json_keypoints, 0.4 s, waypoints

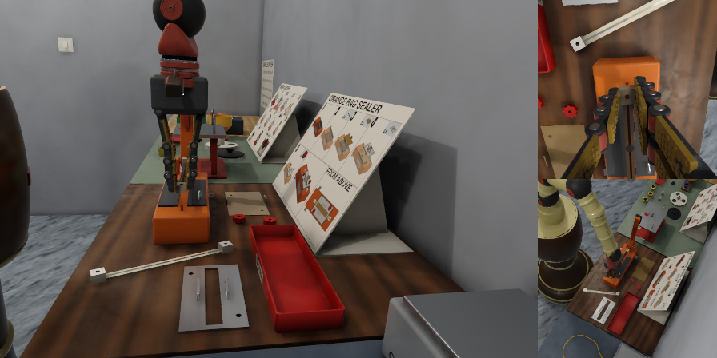R 443 -278 119, 0 1 -100, -93 36 1, 17. Base. Camera 242 -908 312, 50 82 -28, 86 -51 5
{"arm": {"points": [443.7, -278.9, 239.3, 460.6, -284.9, 119.2, 426.0, -271.6, 119.4]}, "base": [0.0, 0.0, 0.000]}

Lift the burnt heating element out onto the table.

{"arm": {"points": [357.1, -295.4, 235.9, 369.6, -299.6, 115.9, 344.0, -289.7, 116.0]}}
